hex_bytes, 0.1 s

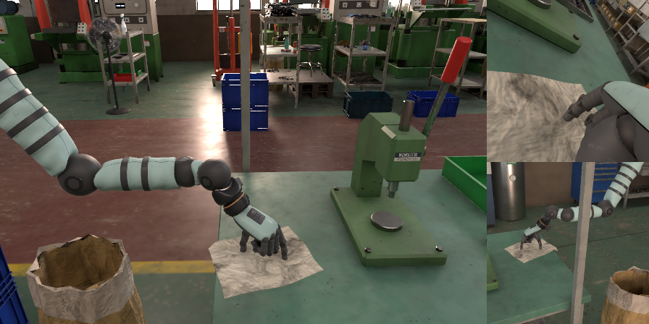R 45 575 707, 2 100 0, 93 -2 -38, 63, tips 16 -8 123, 25 97 126, 5 43 74, -11 40 66, -27 38 60. Base. Camera 1409, 0 42 91, 100 1 0

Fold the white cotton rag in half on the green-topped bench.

7F67FB8007FE7FE8CD5A8800800800800800800800800800800800800800800800800800800
